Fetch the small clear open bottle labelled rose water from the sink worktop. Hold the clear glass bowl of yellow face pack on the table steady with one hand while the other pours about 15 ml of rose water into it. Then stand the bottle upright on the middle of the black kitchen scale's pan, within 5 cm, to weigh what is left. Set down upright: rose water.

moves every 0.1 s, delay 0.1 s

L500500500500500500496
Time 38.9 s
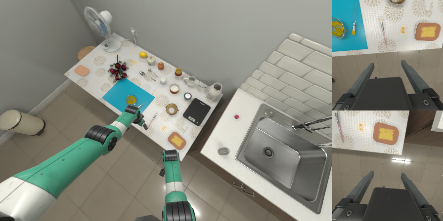C568 R505716257500600500582500442080e508612214 L458716311500600500582500442080e445611271

R507497511504500500500 L509498503502503499500
R519491527510501500500 L522495509505508498492
R533483542517501500500 L537491513509514496500
R544477549521502499500 L548489514511518495495
R551471548522502497500 L553487511511520495500
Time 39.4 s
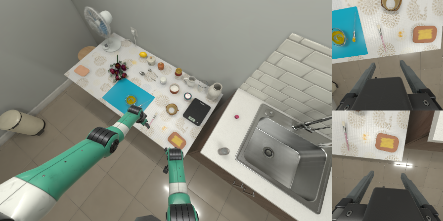C568 R513712268500599514581508442080e512615211 L467714314503600507574502433067e447613268

R556467545522502495500 L556485508511521494496
R559462540522502493500 L558483505511521494500
R561460533521502492500 L558482500511521494496
R562457525520503491500 L559481497511521494500
R563454520518503490500 L558480492511521494496
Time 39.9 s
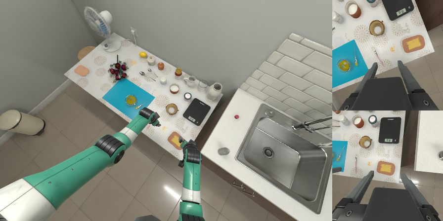C568 R534700282507592539581517443080e518618204 L487708316513597518555508417059e451614263

R562452513517503489500 L558478489510521493500
R561450508516504488500 L558477485510521493495
R560449501516504487500 L558475481510521493500
R559447496515504486500 L557474477510521493496
R558446490514505485500 L555473473510521493500
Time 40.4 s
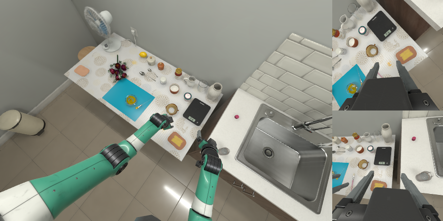C568 R560678285524577559581518444080e522622194 L512698310529592526528518406046e455618253

R556445486513505485500 L554472470510521493496
R553443482512506484500 L552471466509521493500
R550443478511506484500 L551470463509521492496
R547442474510506483500 L548469460509521492500
R545441470510506483500 L546468457510521492496
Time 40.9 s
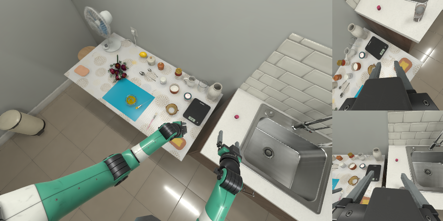C568 R581656278543560568580510441080e522624185 L533687296546585527503529404038e456620246

R540443468509506483500 L543468456509521492500
R535446468508506484500 L538469456508519492500
R526458474506505487500 L528476465506515493500
R516474484 L517485478
hold
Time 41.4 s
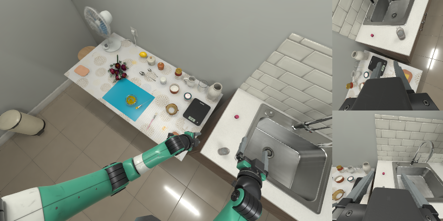C568 R593638267557544569577501436080e520626180 L546676282559578524485539409034e456621240

hold
hold
hold
B498500500
B489501499
B475502497
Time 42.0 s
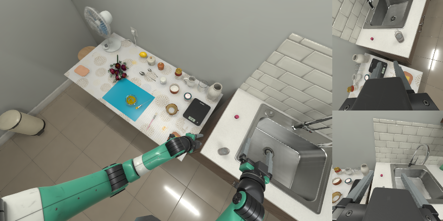C568 R594636267559542569576500435080e520626179 L547675280560577523484540410034e456621240

B464502495
B465502495
B477501497
hold
hold
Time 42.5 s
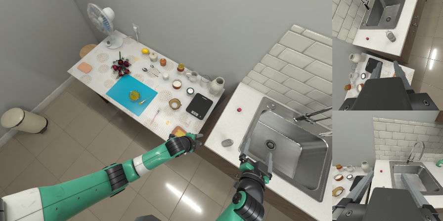C568 R594636266559542569576500435080e520626179 L547676280560577523484540410034e455621240

hold
hold
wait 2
R500501500 L500501500
R500504500e500504500 L500504500e500504500
R500509500e500509500 L500508500e500509500
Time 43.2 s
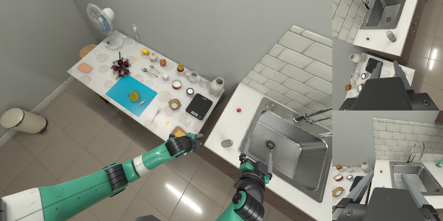C568 R594636266559542569576500435080e520626179 L547676280560577523484540410034e455621239

R500514500e500515500 L500514500e500515500
R500519500e500520500 L500519500e500520500
R500523500e500524500 L500524500e500524500
R500528500e500527500 L500529500e500527500
R500533500e499529499 L500533500e500528500
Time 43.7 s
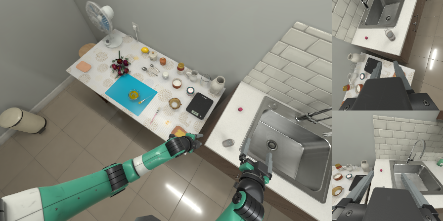C568 R594636266559542569576500435080e520627179 L547676280560577523484540410034e456623239

R500535500e499529499 L500534500e501529500
R500533500e499529499 L500532500e500529500
R500531500e499529499 L500531500e500529500
R500530500e500529500 L500530500e500529500
R500530500e500529500 L500530500e500529500
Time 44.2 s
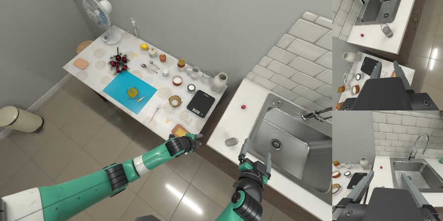C568 R594638267559542569576500435080e520626179 L547677280560577523484540410034e456621240

R500528500e500529500 L500528500e500529500
R500528500e500529500 L500528500e500529500
R500527500e500529500 L500528500e500529500
R500529500e500529500 L500529500e500529500
R500528500e500529500 L500528500e500529500
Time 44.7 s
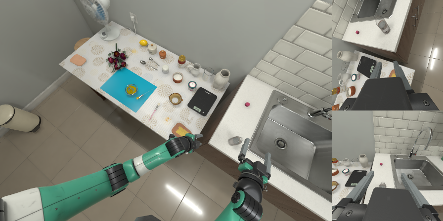C568 R594638266559542569576500435080e520626179 L547677280560577523484540410034e456621240

R500529500e500529500 L500529500e500529500
R500529500e500529500 L500529500e500529500
R500530500e500529500 L500530500e500529500
R500529500e500529500 L500529500e500529500
R500529500e500529500 L500529500e500529500
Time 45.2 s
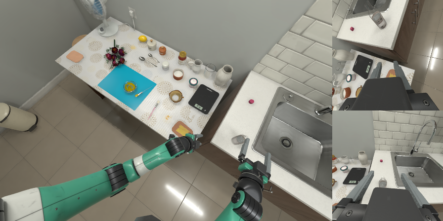C568 R594638267559542569576500435080e520627179 L547677280560577523484540410034e456622240

R500528500e500529500 L500528500e500529500
R500529500e500529500 L500529500e500529500
R500529500e500529500 L500529500e500529500
R500529500e500529500 L500529500e500529500
R500529500e500529500 L500529500e500529500
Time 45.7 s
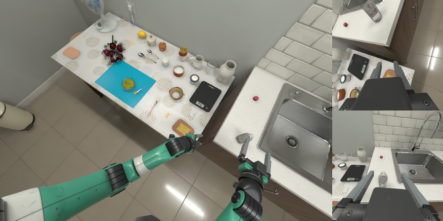C568 R594638266559542569576500435080e520627179 L547677280560577523484540410034e456622240

R500528500e500529500 L500528500e500529500
R500528500e500529500 L500528500e500529500
R500528500e500529500 L500528500e500529500
R500529500e500529500 L500529500e500529500
R500529500e500529500 L500529500e500529500
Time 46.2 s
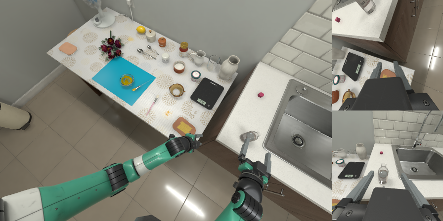C568 R594637266559542569576500435080e520627179 L547677280560577523484540410034e456622240

R500529500e500529500 L500529500e500529500
R500527500e500529500 L500527500e500529500
R500524500e501529501 L500524500e499529500
R500520500e501526501 L500520500e499527500
R500515500e501520501 L500515500e499520500
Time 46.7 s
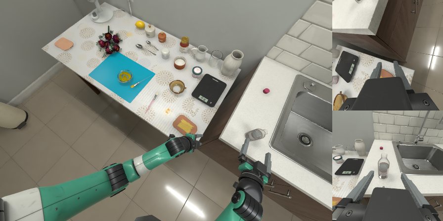C568 R594637266559542569576500435080e520626179 L547677280560577523484540410034e456621240

R500509500e500512500 L500510500e500512500
R500505500
hold
L500501500
hold
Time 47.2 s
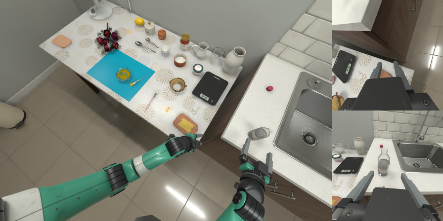C568 R594636266559542569576500435080e520626179 L547675280560577523484540410034e455621239

hold
R504501516499499501500
R509502533497497502500
R517505545496497503500
R524510546496498503484
R524512538497499503500
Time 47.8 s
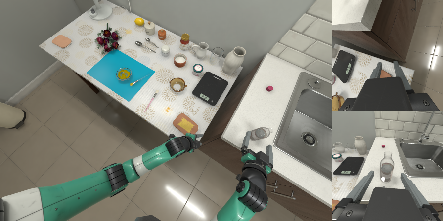C568 R599637278556546569578500437080e527623189 L547675280560577523484540410034e455621239

R521511529497500502500
R514507518
hold
hold
R500501500500500500460
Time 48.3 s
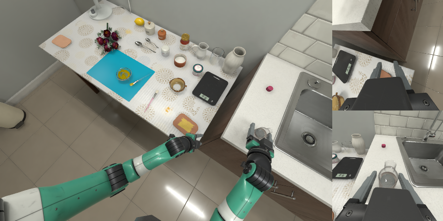C568 R604640285555549568578500437064e533619196 L547675280560577523484540410034e455621239

R500500500500500500460
R500500500500500500460
R500500500500500500490
R500499500500500500490 L500500500501501500500
R500491500500500500490 L500500500504505502500
